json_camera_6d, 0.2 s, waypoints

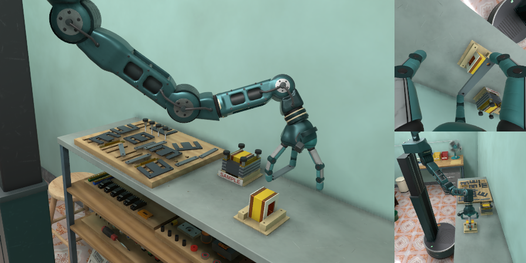R 266 119 1049, -5 93 36, -73 -28 63, 134, tips 0 -80 152, 62 36 152, -64 37 153. Base. Camera 665, 5 -93 -36
{"arm": {"position": [0.266, 0.119, 1.049], "rotation": [-0.687, 0.234, -0.688, -0.725, -0.281, 0.628], "gripper": 0.134, "thumb": [0.000, -0.080, 0.152], "index": [0.062, 0.036, 0.152], "middle": [-0.064, 0.037, 0.153]}, "base": [0.000, 0.000, 0.000]}

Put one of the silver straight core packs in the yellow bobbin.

{"arm": {"position": [0.265, 0.140, 1.057], "rotation": [-0.687, 0.235, -0.688, -0.725, -0.281, 0.628], "gripper": 0.119, "thumb": [0.000, -0.080, 0.152], "index": [0.050, 0.029, 0.154], "middle": [-0.051, 0.030, 0.155]}, "base": [0.000, 0.000, 0.000]}
